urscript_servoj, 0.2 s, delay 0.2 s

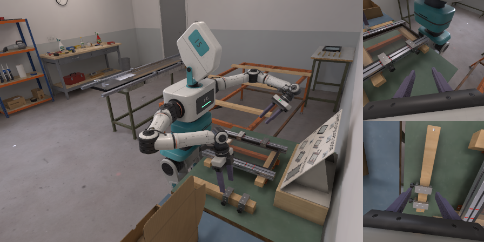R joints 102 68 -102 117 -94 81 -131, 438 -311 104, 17 0 -99, -1 100 0, 80. L joints 102 52 -110 70 -42 106 -104, 413 291 170, -51 -46 -73, -78 60 17, 56. Torso joints 375. Base. Camera 772 -1075 880, -53 71 -47, 81 58 -5
servoj([1.7721, 1.1938, -1.7763, 2.0490, -1.6434, 1.4055, -2.2894]) # right
rq_move(96) # right
servoj([1.7872, 0.9064, -1.9113, 1.2219, -0.7337, 1.8555, -1.8131]) # left
rq_move(144) # left
set_torso([0.375])
set_base([0.000, 0.000, 0.0000])

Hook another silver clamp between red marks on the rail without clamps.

servoj([1.7595, 1.1897, -1.7796, 2.0468, -1.6548, 1.3950, -2.2857]) # right
servoj([1.7871, 0.9055, -1.9111, 1.2209, -0.7335, 1.8559, -1.8133]) # left
set_base([0.000, 0.000, 0.0001])
